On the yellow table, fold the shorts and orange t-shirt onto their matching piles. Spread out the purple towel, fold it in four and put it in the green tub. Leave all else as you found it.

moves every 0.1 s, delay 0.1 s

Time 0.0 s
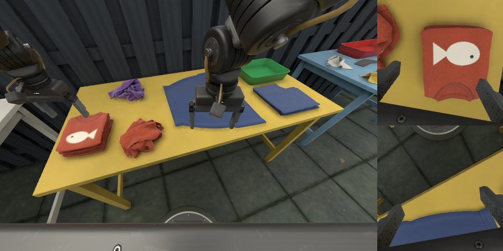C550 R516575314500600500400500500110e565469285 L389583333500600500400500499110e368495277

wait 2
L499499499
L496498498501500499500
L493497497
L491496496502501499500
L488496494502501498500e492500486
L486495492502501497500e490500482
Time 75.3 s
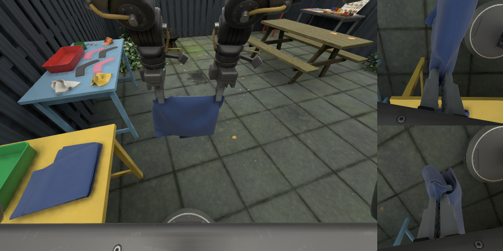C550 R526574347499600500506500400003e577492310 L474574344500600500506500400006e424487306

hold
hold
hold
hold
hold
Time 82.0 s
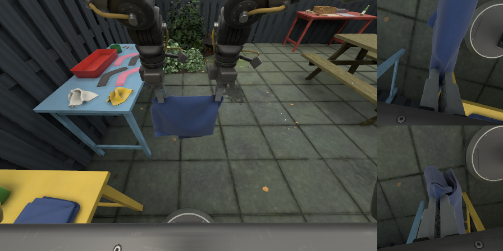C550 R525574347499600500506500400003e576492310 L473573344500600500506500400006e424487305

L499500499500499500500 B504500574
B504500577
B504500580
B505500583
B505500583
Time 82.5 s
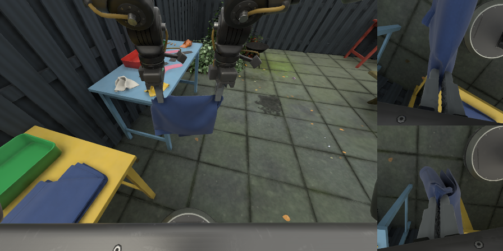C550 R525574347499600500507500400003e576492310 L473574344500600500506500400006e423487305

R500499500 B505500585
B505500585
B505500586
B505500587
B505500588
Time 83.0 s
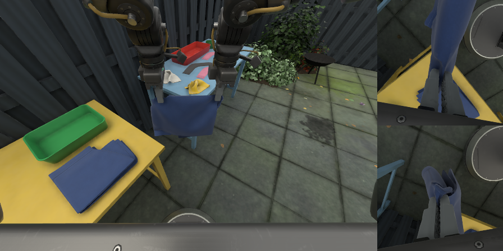C550 R525574347499600500507500400003e576492310 L473574344500600500506500400006e423487305

B505500586
B505500584
B505500582
B505500581
B505500579
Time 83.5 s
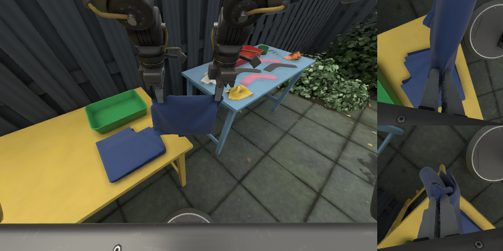C550 R525574347499600500507500400003e576492310 L473574344500600500506500400006e424487305

B504500574
B504500572
B504500566
B504500563
B504500559
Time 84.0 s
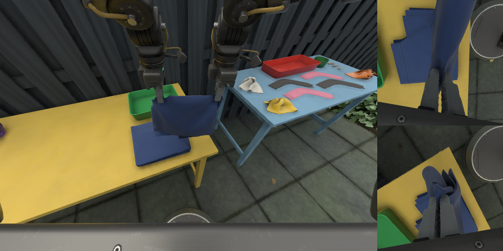C550 R525574347499600500507500400003e576492310 L473574344500600500506500400006e424487306

R501500499 L501499500 B503500553
B503500548
B503500543
B502500538
R501499500 B502500532
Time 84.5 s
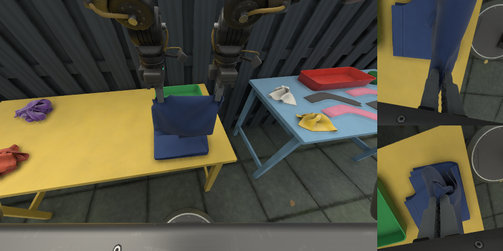C550 R525574347499600500507500400003e576492310 L473573344500600500506500400006e424487306

R501499499 B502500526
B501500520
B501500513
R502499499 L502499499500500500490 B501500507
hold
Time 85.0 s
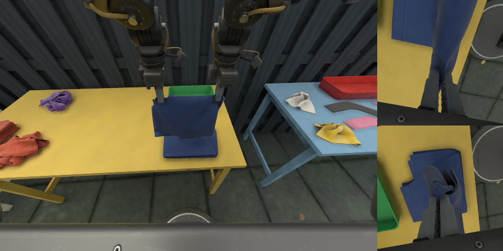C550 R526574347499600500507500400003e577492310 L473574344500600500506500400006e424487306

hold
hold
hold
hold
hold
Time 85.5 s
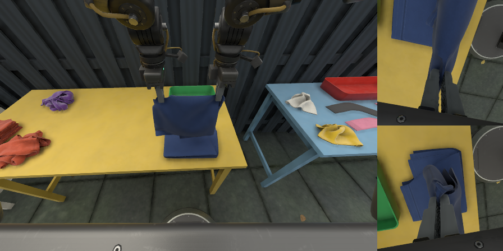C550 R526574347499600500507500400003e577492310 L473573344500600500506500400006e424487306

hold
hold
hold
hold
hold
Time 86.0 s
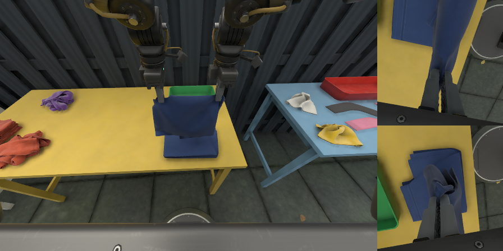C550 R526574347499600500507500400003e577492310 L473573344500600500506500400006e424487306

R500499502 L500499502
R501499506 L501499506
R501499510501500500500 L501500510501500500500
R502500514 L501500514
R502500517502500499500 L501500517502500500500
R502499520502501499500 L501499520
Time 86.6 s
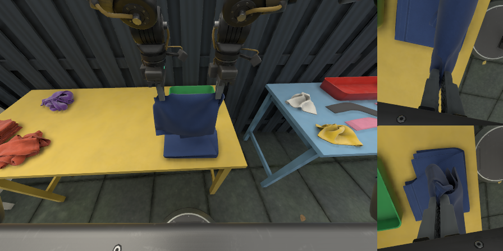C550 R526574350499600501507501400003e575493311 L474574348500600501506501400006e426488307

R501499523 L501499523502500500500
R501499525502501500500 L501499525503500501500
R501500527503500500500 L501500527503500501500
R501499528504500500500 L501500528504500500500
R501499529504500500500 L501500529504500500500
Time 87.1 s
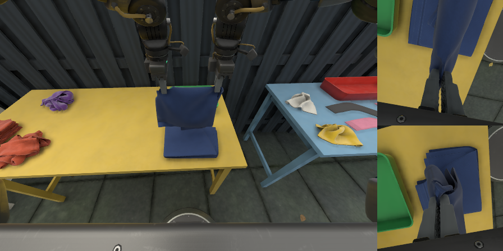C550 R527574362500600504505504400003e570495313 L474573359500600504505504400006e432490309

R500499529505500500500 L500500529504500500500
R499502530505500500500 L499503531504500501500e514514510
R499505532505500500500 L498506532505500501500e512517512
R499511533505500500500 L498511533505499501500e511521513
R498516531506500500500 L498515531506499500500e506523514
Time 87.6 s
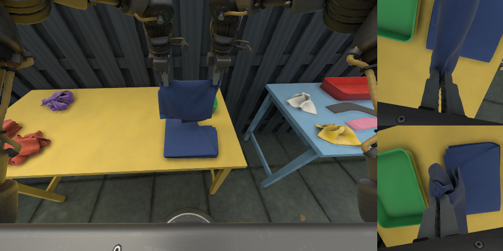C550 R527575377499599510505510401003e562499316 L474575374499599510505510401006e439496314

R498518522506500500500 L499518522506500500500e498519512
R499520511506500500500 L499520511506500500500
R500524500507500500500 L500523500507500500500
R501527492507500500500e524506503 L501527492507500500500
R501529487507500501500e525506502 L501529487507500501500
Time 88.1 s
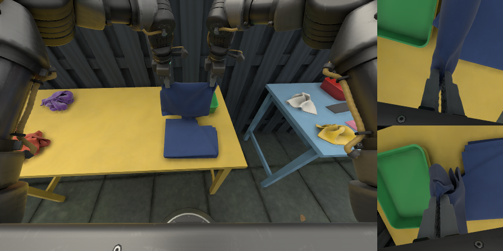C550 R526585386499598519505519402003e562506320 L474584383499598519505519402006e438504319

R501529486507500501500 L501529486507500500500
R501526484507500500500 L500526484507500500500
R501523482507500500500 L501523482506500500500
R501520479506499500500 L501520479506500500500
R501519476506499501500 L501519476506499500500
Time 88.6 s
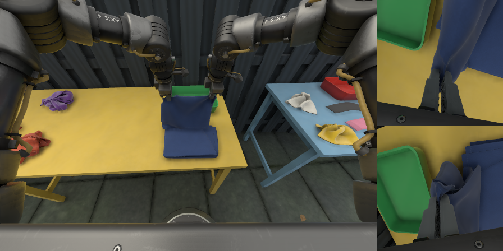C550 R526598379499595531505531405003e572509321 L474598376499595530505530405005e429508320

R502518474506500501500 L501518473507500500500
R502518472507500500500 L501518472507500501500
R502518472506500500500e503502501 L501518472506500501500
R501518472506500500500 L501518473506500501500
R501518473506500500500 L501518473506500500500
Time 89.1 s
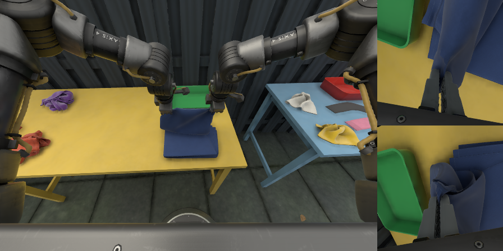C550 R527607366498591541505541409003e578512322 L475607364498591541505541409005e427510322

R501519474506500500500 L501519474506500500500
R502520476505500500500 L501520476505500500500
R502521477505500500500 L501521477505500501500
R502522478505500500500 L502522478505500501500e527511504
R501522479506500500500 L501522479506500501500
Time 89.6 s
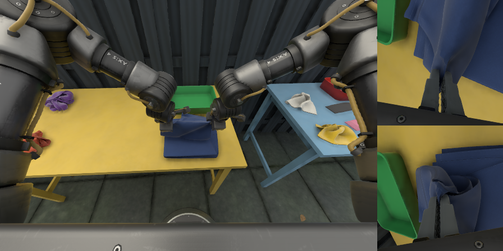C550 R528617354497587549505549413003e576516324 L475617351498587549504549413005e433514324

R501523479505500500500 L501522479506500500500
R501522480505500500500 L501522480505500500500
R501521481505500500500 L501521481504500500500
R501520483504500500500 L501520482504500500500
R501518485504500500500 L500518484504500501500
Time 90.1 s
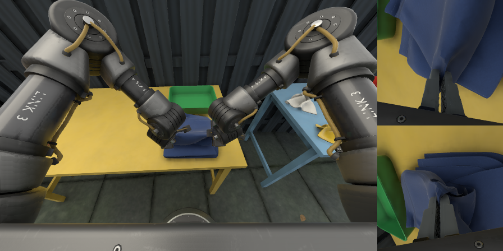C550 R528628344497582556504557418003e565525328 L476628342498583556504556417005e447522326

R501517486503500500500 L501517486504499501500
R501514488503500499500 L500515488
R501512490503501499500 L500513490502500500500
R500509493 L500509493502500500500
R500507494501500500500 L500506495
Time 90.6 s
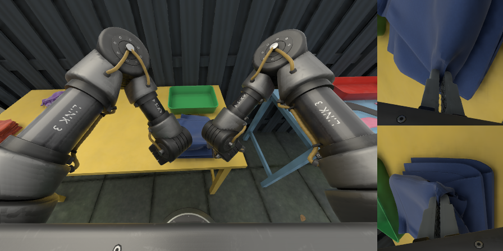C550 R528635338497579561504561421003e552533329 L476636335497580560504560420005e460531325

R500504497 L500503497
hold
hold
hold
hold
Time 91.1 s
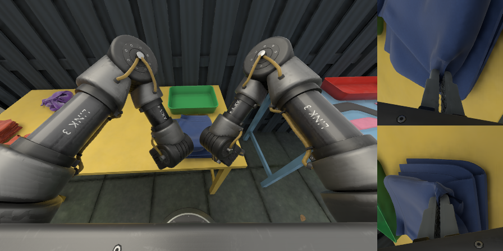C550 R528637336497579561504562421003e549536329 L476637334497579561504561421005e464534325

R501501498 L500501498
R501502496 L500503496
R500504494499500500500 L500505494499500500500
R500505494 L500505494
R500505493498501500500 L500505493498500500500
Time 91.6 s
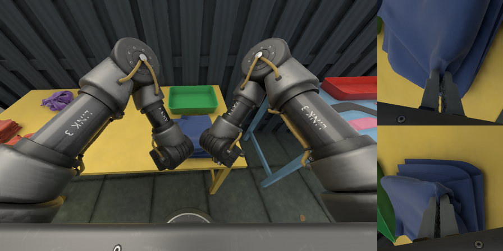C550 R529638335497579561504561421003e548537329 L476638332497579561504561421005e465535324

R501505493 L500505493
R500504493498500499500 L500504493
R500504494 L500504494499500500500
hold
hold
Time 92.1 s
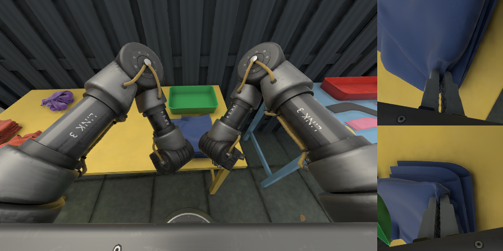C550 R529640332497581559504559419003e546538329 L476640329497580559504559420005e467537324

hold
hold
hold
R500501499500500501529 L500500500500500500527
hold
R501501500500500500500
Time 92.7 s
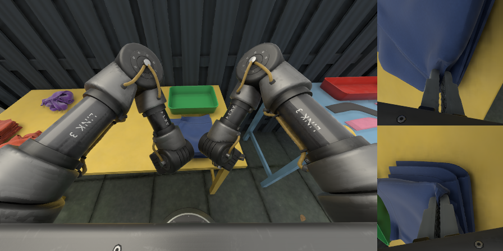C550 R529641332497581559504559419007e545539329 L476641329497581559504559419011e467537324

hold
hold
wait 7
R499499501
R499499502
hold
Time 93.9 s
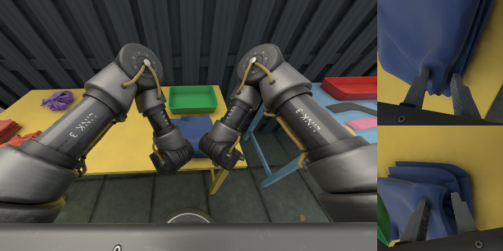C550 R529641332497581559504559419032e546539329 L476641329497581559504559419032e467537324

hold
R500499499
R500495496498500500500 L500495497498500500500
R500489492495500500500 L500489493496500500500
R501481488492500500500 L500481488492500500500
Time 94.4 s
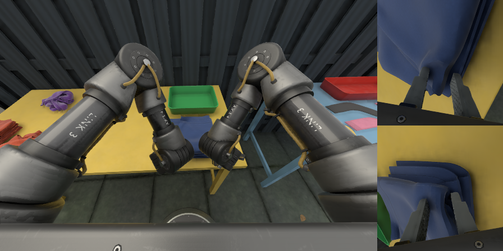C550 R529640332497581558504558419032e546538329 L476640328497581558504558419032e466537324

R502476486490500499500 L500476486490500500500e476466500
R503474489488499499500 L499473490489499499500
R504474494488497498500 L496473495488497498500
R509474500488494497500 L491474499488493496500
R514476502488490495500 L485476500488490495500
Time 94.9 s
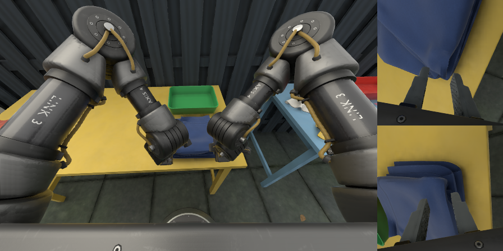C549 R530629327498590544506544410032e561524328 L476629324497589545506545411032e452522325

R518477503489486494500 L479478500489486494500
R521479502490483494500 L475479500490483493500
R523480503491481494500 L472480500491481493500
R523481503492481495500 L472481500492481494500
R521482503493481495500 L473482501492482495500
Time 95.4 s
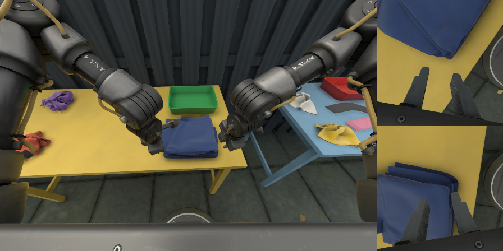C550 R539618328499596527531526409032e586515322 L466618324499596528532527409032e424511322

R520483503493482496500 L476483501493482496500e460486484
R519483503493483496500 L476483502493483497500e465487483
R518483504494484497500 L476483503494483497500e467489482
R518484504494483497500 L477484503494483497500
R518485505494483497500e517490486 L477485503494483498500
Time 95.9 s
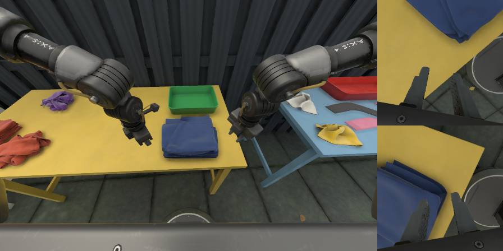C550 R548609329499599515559513420032e601510314 L453610325499599516559513420032e404505314

R518485505494482497500 L476485504494483498500
R518486505495482498500 L476485504495482498500
R518486505496482499500 L475486505495482499500
R517487505496482499500 L476487506496482499500
R517488505496483499500 L477488506496483499500
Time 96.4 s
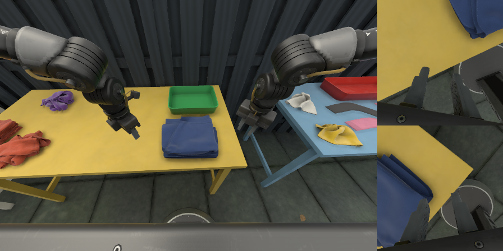C550 R557602332499600506580504441032e610507307 L442602326500600506580504441032e390503306

R516489505497484499500 L478489506497483500500
R514491505498485499500 L479491505497485500500
R512493504498487499500 L482492505498487500500
R509495503499490499500 L486494504499490500500
R506496502499493500500 L491497503500493500500e497497495
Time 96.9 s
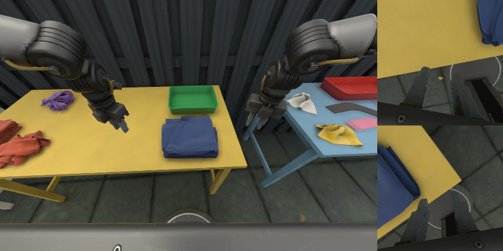C550 R564597334500600500593500464032e614505303 L431597329500600501593500464032e382503300

R503498501500496500500 L495499501500496500500
hold
hold
R500500500
hold
B500500502
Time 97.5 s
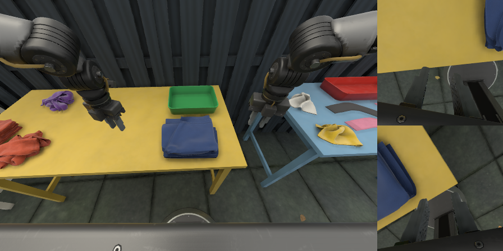C550 R566596335500600500595500470032e614505302 L429597330500600500596500471032e381503299

B500500506
B501500513
B502500520
B502500526
B503500532
